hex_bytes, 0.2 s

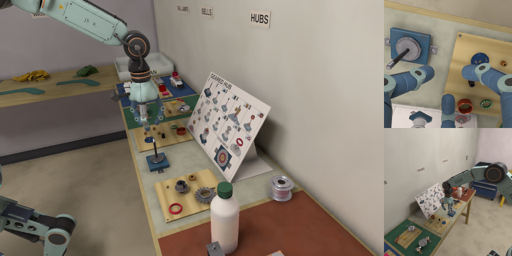R -167 376 727, 0 100 0, -1 0 100, 39, tips 0 -27 146, 24 14 147, -24 14 147. Base. Camera 490, -3 48 87, 100 6 0

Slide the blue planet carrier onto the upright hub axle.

87E9B693F8097F6612B8A800800800800800800800800800800800800
